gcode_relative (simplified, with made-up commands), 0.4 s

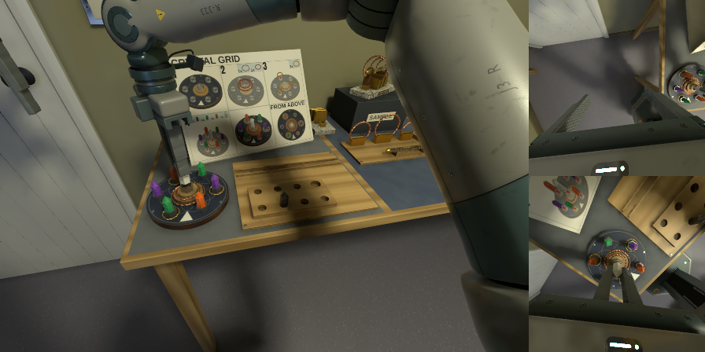R 557 80 90, 0 0 -100, -87 -49 0, 20. L 639 405 214, 0 0 -100, 0 -100 0, 128. Base. Head -12 38. Camera 139 -16 369, 77 -17 -62, -21 -98 0

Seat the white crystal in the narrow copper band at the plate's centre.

T1 G91 G1 X0.0 Y1.2 Z-9.3 A0.0 B0.0 C0.0 S0.0
